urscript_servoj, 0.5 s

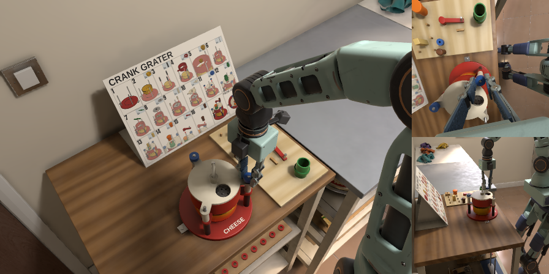R joints 52 13 45 125 -12 47 81, 389 -72 162, -1 0 -100, -99 -15 1, 25. Torso joints 395. Base. Camera 48 268 889, 54 -35 -77, -59 -81 -5
servoj([0.9117, 0.2231, 0.7809, 2.1737, -0.2085, 0.8266, 1.4172])
rq_move(208)
set_torso([0.395])
set_base([0.000, 0.000, 0.0000])

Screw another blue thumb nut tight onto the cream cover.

servoj([0.7206, 0.1919, 0.5716, 2.1708, -0.1454, 0.8201, 2.4251])
rq_move(224)
